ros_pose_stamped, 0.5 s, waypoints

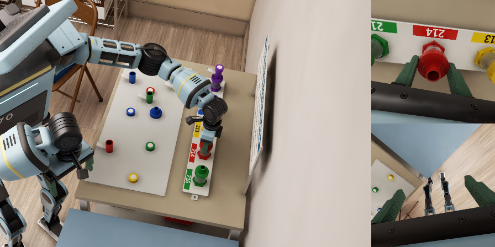R 495 -62 426, 0 0 -100, 0 -100 0, 110. L 529 540 82, 0 0 -100, -46 89 0, 52. Base. Camera 1117 -453 1534, -38 53 -76, 73 68 11
right_pose: {position: {x: 0.4951, y: -0.0621, z: 0.4259}, orientation: {x: -1.000, y: 0.000, z: 0.000, w: 0.000}}
right_gripper: {position: 0.1100}
left_pose: {position: {x: 0.5286, y: 0.5404, z: 0.0817}, orientation: {x: -0.235, y: 0.972, z: -0.002, w: 0.000}}
left_gripper: {position: 0.0516}
base: {forward: 0.0000, left: 0.0000, turn_left: 0.000}

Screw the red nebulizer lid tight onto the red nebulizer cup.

right_pose: {position: {x: 0.4949, y: -0.0620, z: 0.4258}, orientation: {x: -1.000, y: 0.000, z: 0.000, w: 0.000}}
left_pose: {position: {x: 0.5287, y: 0.5402, z: 0.0817}, orientation: {x: -0.203, y: 0.979, z: -0.001, w: -0.001}}
left_gripper: {position: 0.0682}
base: {forward: -0.0002, left: 0.0001, turn_left: 0.000}
